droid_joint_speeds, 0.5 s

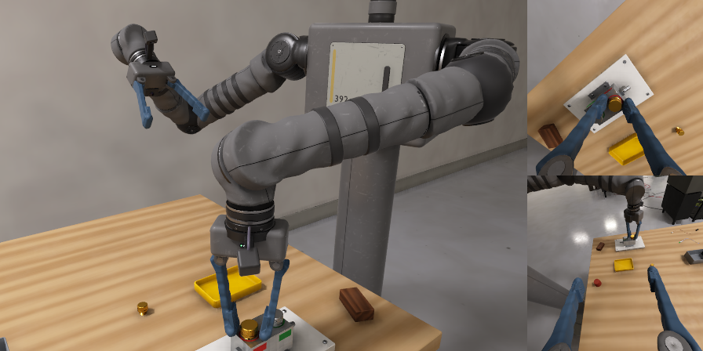R joints 16 54 15 118 -108 115 -75, 426 -290 298, 22 78 -58, 97 -26 1, 124. L joints 89 10 -107 56 -107 90 -137, 658 75 72, 0 0 -100, 43 -90 0, 32. Camera 1063 367 466, -79 -53 -32, -56 83 2

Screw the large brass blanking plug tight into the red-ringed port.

[0.00, 0.00, 0.00, 0.00, 0.00, 0.00, 0.00, 0.00, -0.05, 0.01, 0.11, 0.00, -0.13, 0.07, 2.06, 0.74]
